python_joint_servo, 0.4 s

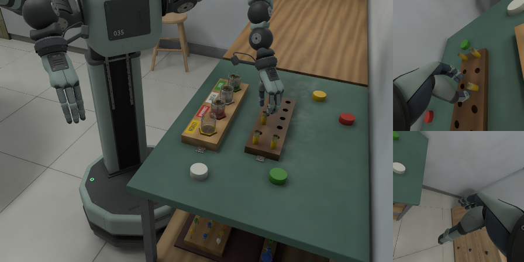R joints 152 51 46 117 62 -3 -29, 492 -264 231, 0 0 -100, 100 0 0, 81, tips 13 -10 103, 18 89 104, 3 90 105, -11 90 102. L joints 139 41 19 113 25 10 -36, 525 273 85, 0 0 -100, -100 9 0, 32, tips 12 -17 105, 20 -62 106, 5 -62 106, -9 -34 55. Torso joints 669. Base. Camera 1187 -352 667, -68 40 -61, 48 87 3
right.servo_j([2.653, 0.883, 0.802, 2.038, 1.075, -0.061, -0.507])
right.gripper.move(0.081)
right.move_thumb(0.013, -0.010, 0.103)
right.move_index(0.018, 0.089, 0.104)
right.move_middle(0.003, 0.090, 0.105)
right.move_ring(-0.011, 0.090, 0.102)
left.servo_j([2.434, 0.717, 0.336, 1.981, 0.435, 0.169, -0.624])
left.gripper.move(0.032)
left.move_thumb(0.012, -0.017, 0.105)
left.move_index(0.020, -0.062, 0.106)
left.move_middle(0.005, -0.062, 0.106)
left.move_ring(-0.009, -0.034, 0.055)
torso.move(0.669)
base.move(0.000, 0.000, 0.000)

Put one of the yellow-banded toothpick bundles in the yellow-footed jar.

left.servo_j([2.431, 0.712, 0.340, 1.979, 0.436, 0.168, -0.620])
